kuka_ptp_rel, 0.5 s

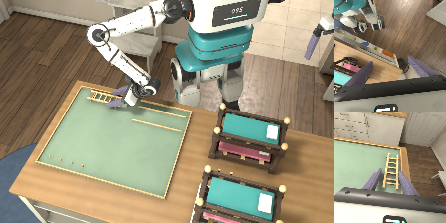R joints 48 87 -102 126 49 -103 -2, 102 -546 33, -45 -65 -61, -82 57 0, 64. L joints -22 132 38 111 129 -84 41, 380 280 333, 0 0 -100, 0 100 0, 128. Torso joints 371. Base. Camera 1118 -606 1235, -57 19 -80, 31 95 0

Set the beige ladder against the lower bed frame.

R: PTP_REL {A1 -0.69, A2 -1.31, A3 -0.35, A4 -1.50, A5 -0.29, A6 0.83, A7 0.50}
R: GRIP(39.0)
